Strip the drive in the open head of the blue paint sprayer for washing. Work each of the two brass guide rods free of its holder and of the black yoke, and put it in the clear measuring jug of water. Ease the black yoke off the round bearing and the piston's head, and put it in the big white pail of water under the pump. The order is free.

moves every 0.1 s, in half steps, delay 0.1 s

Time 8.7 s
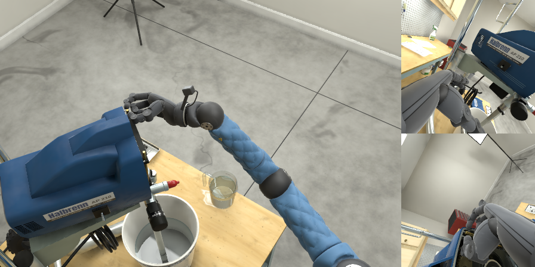C552 R443702429407500464465528590007t517530608i525562609m506544575r487540567e544756406 L447764336516539591599495484096t517513622i529394623m506393625r482393621e464818260

Rt500506500i500495500
hold
Ri500495500
Rt500502500i500495500
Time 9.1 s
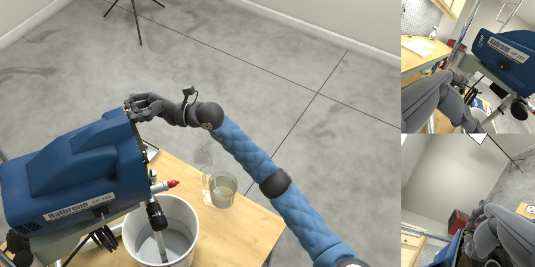C552 R443702429407500464465528590000t517535608i525558609m506544575r487540567e544756406 L446764336516539591599495484096t517513622i529394623m506393625r482393621e464818260

Rt500502500i500495500
Rt500503500i500495500
Rt500500499i500499499
Rt501504497i500496497m500500498r500500498
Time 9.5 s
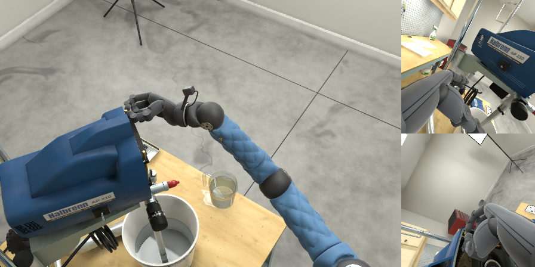C552 R443702430407500464465528590000t517536608i524553610m506544575r487540567e544756406 L447764336516539591599495484096t517513622i529394623m506393625r482393621e464818260

Rt501508495i499492494m500500497r500500497
Rt502511494i499490493
Rm500500497r500500497
Rt502512494i499489493m500500497r500500497
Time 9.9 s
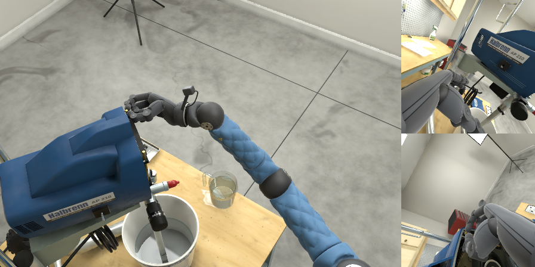C552 R443702430407500464465528590000t517537607i524553609m506544572r487540564e544756406 L447764336516539591599495484096t517513622i529394623m506393625r482393621e464818260

Rm500500497r500500497
R500498496m500500497r500500497
Rt503511495m500500497r500500497
hold
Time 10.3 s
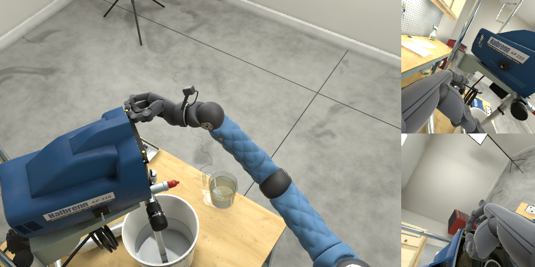C552 R443702429407500464465528590000t516537607i524553609m506544569r487540560e544756406 L447764336516539591599495484096t517513622i529394623m506393625r482393621e464818260

Rm500500497r500501497
hold
R502496497
R502488497t504511494m500501498r500501499
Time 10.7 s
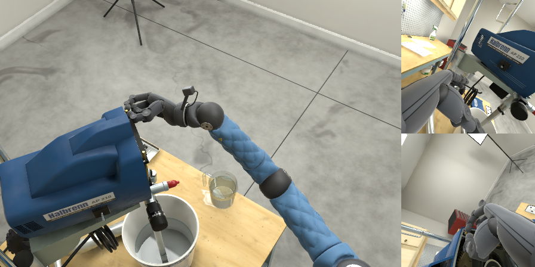C552 R443702429407500464465528590000t516537607i524553609m506544565r487541557e544756406 L447764336516539591599495484096t517513622i529394623m506393625r482393621e464818260

R504478498
R505468496
R503460495502502501500
R503446495500506500500
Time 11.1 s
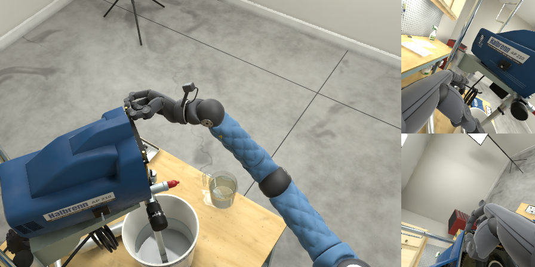C552 R444698429407500464465527590000t516537607i524553609m506545564r487542557e543751405 L447764336516539591599495484096t517513622i529394623m506393625r482393621e464818260

R505434496500512500500
R508418495499520502500
R508408495497526501500
R508406495498530499500
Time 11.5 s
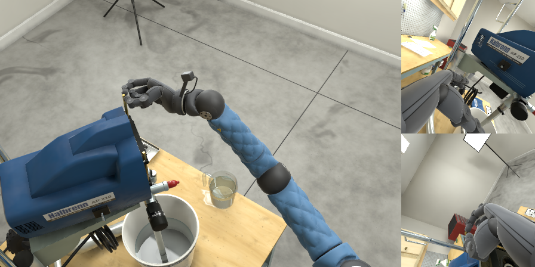C552 R444683430403500474475528593000t516537607i524553609m506545564r487542557e540737401 L447764336516539591599495484096t517513622i529394623m506393625r482393621e464818260

R508410495498532499500
R511420497498528499500
R517436499500522500500
R534462510500514500500
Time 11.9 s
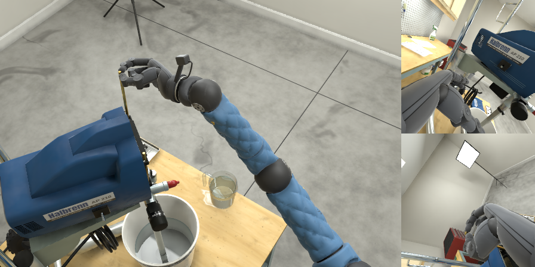C552 R446665430400501495495529596000t516537607i524553609m506545564r487542557e538720391 L446764336516539591599495484096t517513622i529394623m506393625r482393621e464818260

R549486519
R556522528499502497500
R550556529500502496500
R537582528500502493500
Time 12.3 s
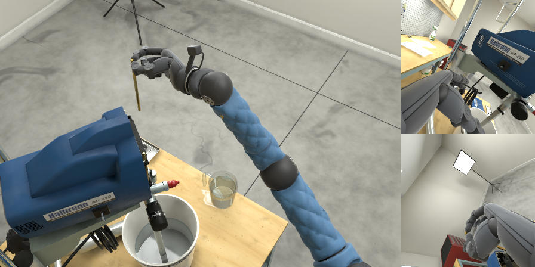C552 R456666435400502500501529596000t516537607i524553609m506545564r487542557e544726399 L447764336516539591599495484096t517513622i529394623m506393625r482393621e464818260

R528594527501500491500
R525598525502500489500t505511495i499488492r500501500
R525598525499500490500
R525596525499500490500
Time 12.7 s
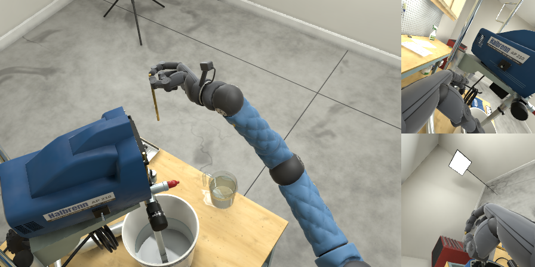C552 R462687442400508501504529596000t516537607i524553610m506545564r486543557e553742409 L446764336516539591599495484096t517513622i529394623m506393625r482393621e464818260

R525596525502500489500
R525596525500500488500
R525598525499500490500
R525596525501500491500
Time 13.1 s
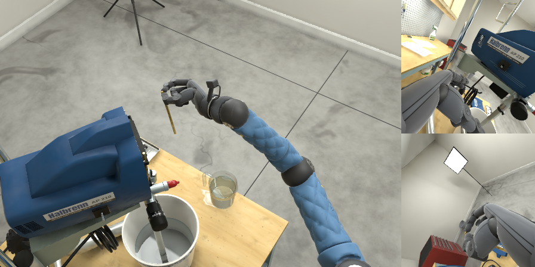C552 R467709448401516502506529596000t517537608i524553610m506545564r486543557e564756414 L447764336516539591599495484096t517513622i529394623m506393625r482393621e464818260

R525596525499500490500
R523596524499500490500
R523596524502502489500
R525596525500502488500
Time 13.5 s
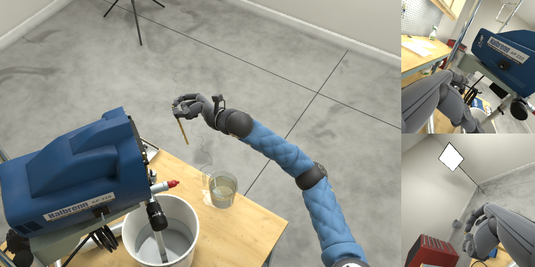C552 R472731454403523502509528596000t517537608i524553610m506545564r486543557e576766415 L447764336516539591599495484096t517513622i529394623m506393625r482393621e464818260

R525596525499500490500
R525596525499500490500
R525596525500500488500
R523596524502500489500
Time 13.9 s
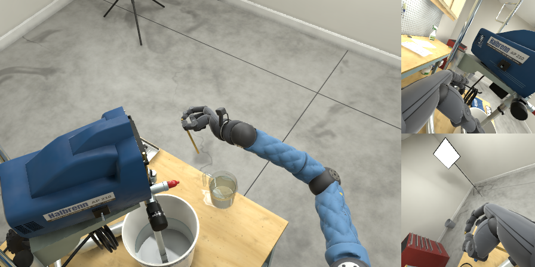C552 R478753460405530503512528595000t517537608i524553610m506545564r486543557e586772414 L447764336516539591599495484096t517513622i529394623m506393625r482393621e464818260

R523596524501502491500
R524596526499502490500
R524596526499502490500i499487490
R525596525502502489500
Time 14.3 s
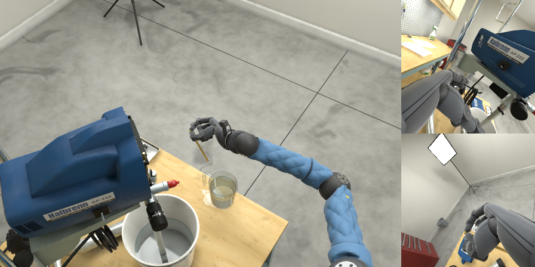C552 R482773466407536504514527595000t517537608i524553610m506545564r486543557e592776413 L447764336516539591599495484096t517513622i529394623m506393625r482393621e464818260

R525596525502502489500
R525594525501502491500
R525596525499502490500
R524596526499502490500
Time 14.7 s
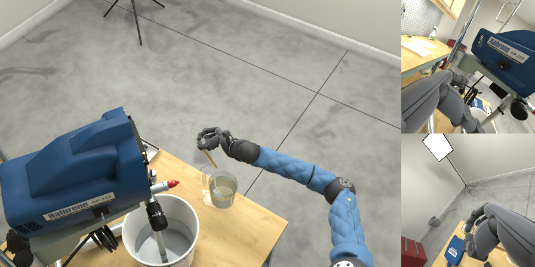C552 R488798473410543505517525595000t517537608i524553610m506545564r486543557e596781411 L447764336516539591599495484096t517513622i529394623m506393625r482393621e464818260

R524596526501500491500
R523596524502500489500
R522590521501502491500
R515552514
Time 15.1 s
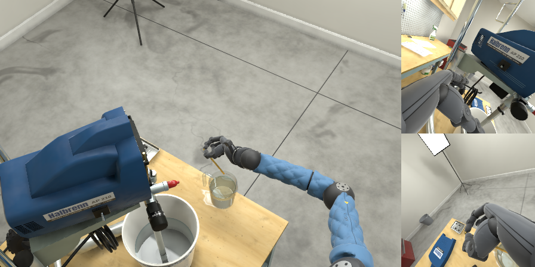C552 R492817478413549505519524595000t517537608i524553610m506545564r486543557e595785410 L447764336516539591599495484096t517513622i529394623m506393625r482393621e464818260

R505514503499502497500
hold
hold
hold
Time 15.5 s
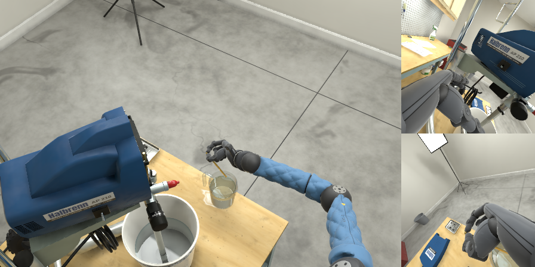C552 R494825480414551506521524595000t517537608i524553610m506545564r486543557e594787409 L447764336516539591599495484096t517513622i529394623m506393625r482393621e464818260

hold
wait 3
R505534496
R510574495
R513592494500498500500
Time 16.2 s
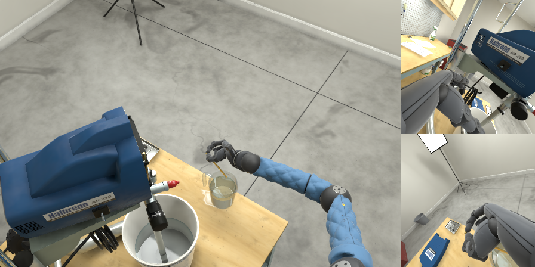C552 R495827481415552506521523595000t517537608i524553610m506545564r486543557e594789409 L447764336516539591599495484096t517513622i529394623m506393625r482393621e464818260

R514588497
R512588496502500501500
R512588496
R512580496t503510495
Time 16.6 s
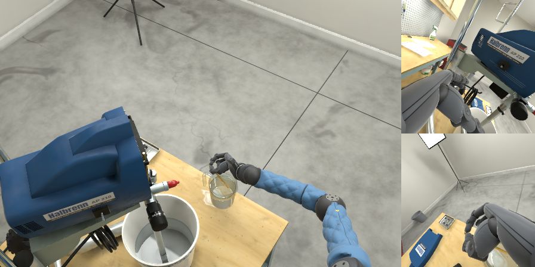C552 R497848480414551505520523595000t517537608i524553610m506545564r486543557e590797405 L447764336516539591599495484096t517513622i529394623m506393625r482393621e464818260

R510570495
R509554496
R507540497
R507528497
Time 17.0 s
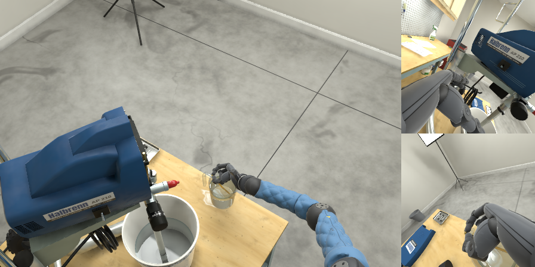C552 R499866480414551505520523595000t517537608i524553610m506545564r486543557e582804401 L447764336516539591599495484096t517513622i529394623m506393625r482393621e464818260

R505520496t502508497i499490493
R504508498t501503499i500496498
Rt500499500i500501500
Rt500499500i500502500
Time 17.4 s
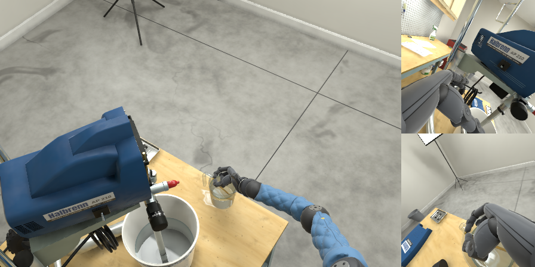C552 R500870480414551506520523595000t517536608i524553610m506545564r486543557e580804401 L447764336516539591599495484096t517513622i529394623m506393625r482393621e464818260

Rt500498500i500503500
Rt500497500i500504500m500500501
Rt500494500i501507500m500499505r500499504
Rt500497500m500498507r500497507
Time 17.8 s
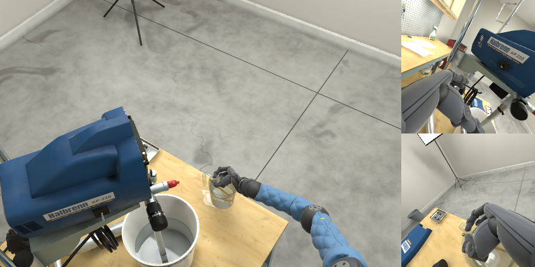C552 R500870480414551506520523595000t517534608i525557610m506545564r486543557e580804401 L447764336516539591599495484096t517513622i529394623m506393625r482393621e464818260

Rm500499508
Rm500500506r500499506
Ri500500499
Rm500500502r500500503
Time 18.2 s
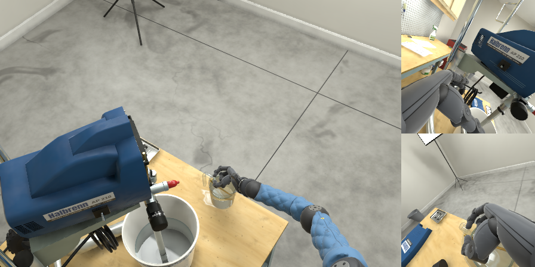C552 R500870480414551506520523595005t517531608i525562610m506544573r487540565e580804401 L447764336516539591599495484096t517513622i529394623m506393625r482393621e464818260

hold
Rm500500501
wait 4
R501496494
hold
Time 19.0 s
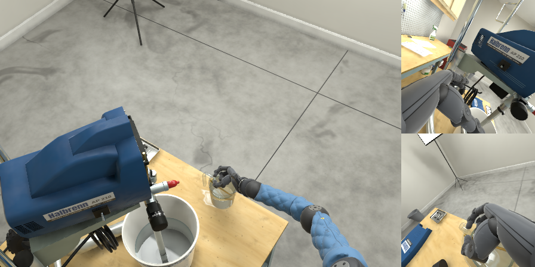C552 R500870480414551506520523595004t517531608i525561609m506544575r487540567e580804401 L447764336516539591599495484096t517513622i529394623m506393625r482393621e464818260

hold
hold
R500466496
R501434498
R503410499
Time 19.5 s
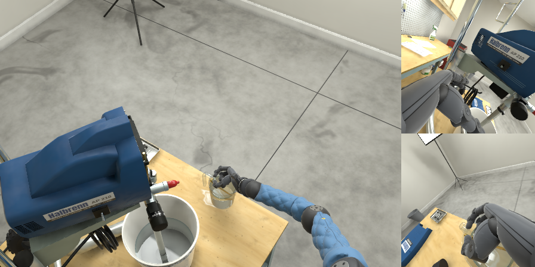C552 R500866480414551506520523595004t517531608i525561609m506544575r487540567e585803401 L446764336516539591599495484096t517513622i529394623m506393625r482393621e464818260

R501400494497500501500
R499402487489502503500
R497414479479502503500e531444526
R495426471472502504500
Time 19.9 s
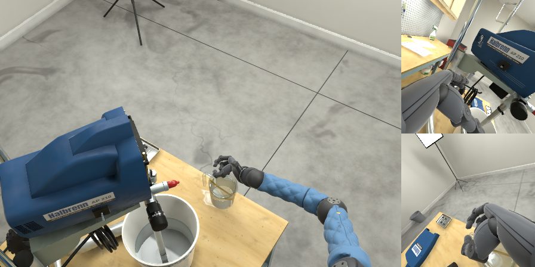C552 R500846479414551504521529593004t517531608i525561609m506544575r487540567e595794406 L447764336516539591599495484096t517513622i529394623m506393625r482393621e464818260

R494432468466502505500
R493438465464502506500
R493438465462502504500
R493436462462502504500
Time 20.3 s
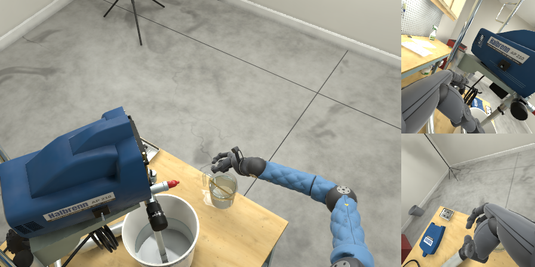C552 R499832472412547494522552583004t517531608i525561609m506544575r487540567e599785409 L447764336516539591599495484096t517513622i529394623m506393625r482393621e465818260

R493436462462504504500
R493436465462504504500
R492436467462504507500
R493438465464502506500
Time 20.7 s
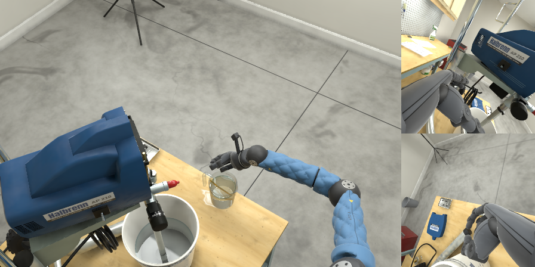C552 R497821465410542485522571566004t517531608i525561609m506544575r487540567e599781410 L447764336516539591599495484096t517513622i529394623m506393625r482393621e464818260

R493438465462502504500
R493438465462504504500
R493438465462504504500
R492438464462504504500
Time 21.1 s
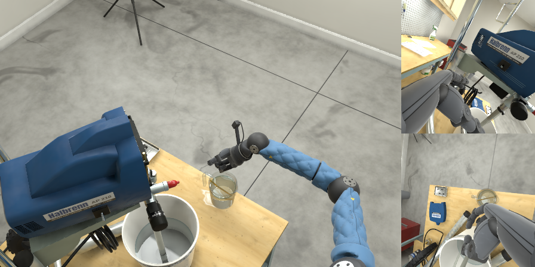C552 R495806457408531476521590539004t517531608i525561609m506544575r487540567e597777412 L447764336516539591599495484096t517513622i529394623m506393625r482393621e464818260

R491438466463504503500
R491440466463504503500
R490440463463504503500
R490440463463504503500
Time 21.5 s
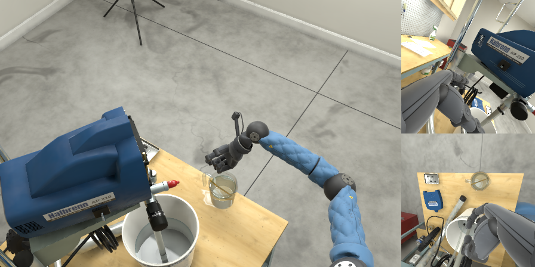C552 R493793450406521472519598512004t517531608i525561609m506544575r487540567e594775413 L447764336516539591599495484096t517513622i529394623m506393625r482393621e464818260

R492440464464504501500
R490440463464504501500
R489438465463504503500
R491440466463504503500
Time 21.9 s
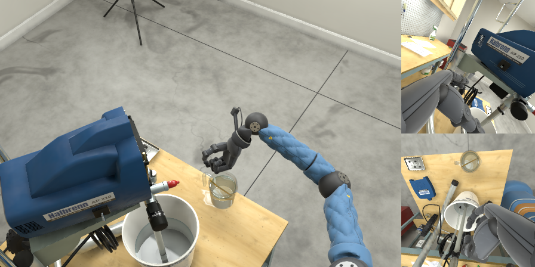C552 R491780442405512471518597483004t517531608i525561609m506544575r487540567e589773414 L447764336516539591599495484096t517513622i529394623m506393625r482393621e464818260

R490440463463504503500
R491440461463504503500
R490438463463504503500
R490438463462504500500
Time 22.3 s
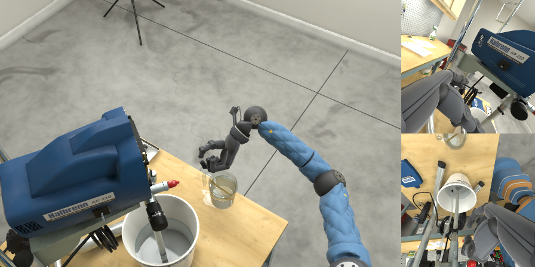C552 R488767435404502472515589456004t517531608i525561609m506544575r487540567e586772414 L447764336516539591599495484096t517513622i529394623m506393625r482393621e464818260

R488436462463502496500
R487432461464500494500
R487428461465500492500
R486428463464500489500
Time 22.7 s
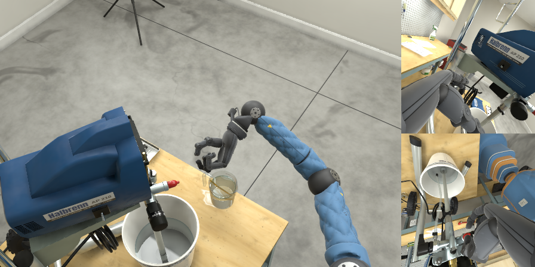C552 R485753428404498474517572433004t517531608i525561609m506544575r487540567e580769415 L447764336516539591599495484096t517513622i529394623m506393625r482393621e464818260

R484428462465498488500
R485430460465498488500
R487430461464500489500
R486428463464500489500
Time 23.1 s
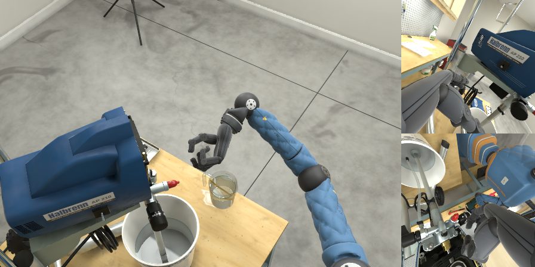C552 R482738420404500474523550416004t517531608i525561609m506544575r487540567e572764415 L447764336516539591599495484096t517513622i529394623m506393625r482393621e464818260

R486428463464498489500
R485430460464498489500
R485430460464500489500
R486428463464500489500
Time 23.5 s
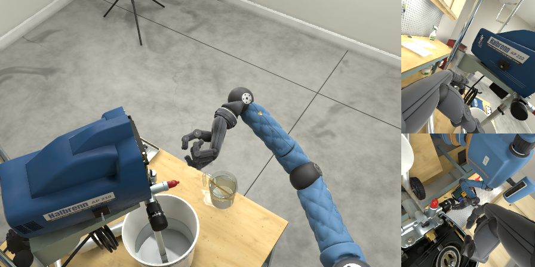C552 R478723412404501473527523406004t517531608i525561609m506544575r487540567e565759414 L447764336516539591599495484096t517513622i529394623m506393625r482393621e464818260

R486428463464500489500
R482430461465498488500
R478432460465498488500
R465438457466500490500
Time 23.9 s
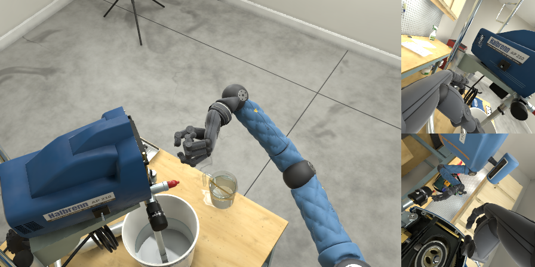C552 R475710406404502472528499404004t517531608i525561609m506544575r487540567e561755413 L447764336516539591599495484096t517513622i529394623m506393625r482393621e464818260

R457450459469502493500
R470470472482500496500
hold
hold
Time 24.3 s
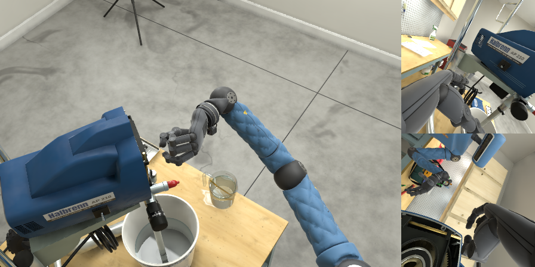C552 R467700398404502471527476407004t517531608i525561609m506544575r487540567e554752411 L446764336516539591599495484096t517513622i529394623m506393625r482393621e464818260

hold
hold
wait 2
R499500497
hold
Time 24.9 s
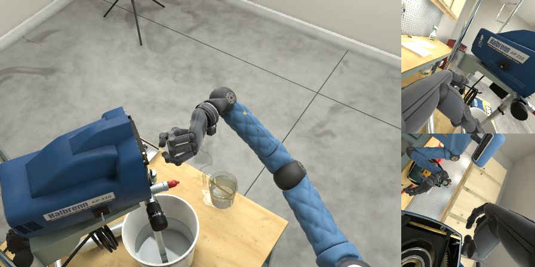C552 R468700399404502471527476407004t517531608i525561609m506544575r487540567e554752411 L447764336516539591599495484096t517513622i529394623m506393625r482393621e464818260

hold
hold
R485498490
R467500484
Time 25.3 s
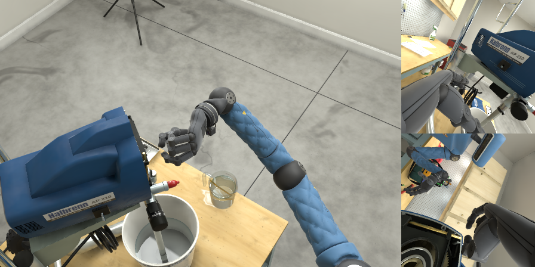C552 R467700399404502471527476407004t517531608i525561609m506544575r487540567e553752410 L447764336516539591599495484096t517513622i529394623m506393625r482393621e464818260

R461502483
R466500483
R473498486
R482498487
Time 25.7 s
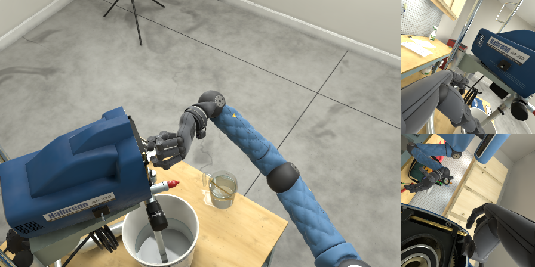C552 R459701396404502471528476407004t517531608i525561609m506544575r487540567e548751408 L446764336516539591599495484096t517513622i529394623m506393625r482393621e464818260

R491498492498502499500
hold
R502498497500500500500
Rt500503500i500498501
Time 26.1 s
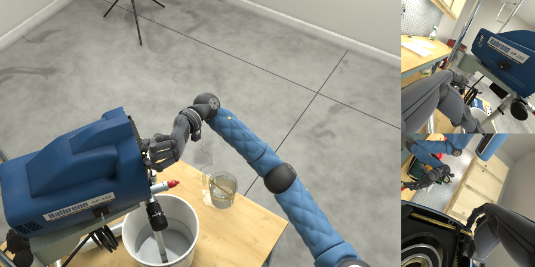C552 R457701395404502472527476407004t517532608i525561609m506544575r487540567e547751407 L447764336516539591599495484096t517513622i529394623m506393625r482393621e464818260

Rt500505499i500496500
Ri500495500
Rt500504500i500500499
Ri500502500
Rt500502500i500502500
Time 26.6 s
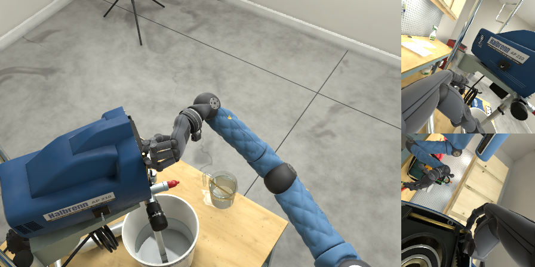C552 R457701395404502472527476407000t517537608i525559609m506544575r487540567e547751407 L447764336516539591599495484096t517513622i529394623m506393625r482393621e464818260

Rt500503500
Rt500504500
Rt500504500
R500498496t500500499i500499500
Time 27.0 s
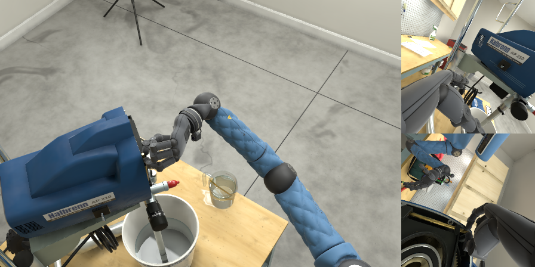C552 R457701395404502472527476407000t517540608i525560609m506544575r487540567e547751407 L447764336516539591599495484096t517513622i529394623m506393625r482393621e464818260

Rt501503497i500495498m500500499r500500499
Rt501506496i499491496m500500497r500500497
Rt502510495i499489495
Rt501509495i499491495m500500497r500500497
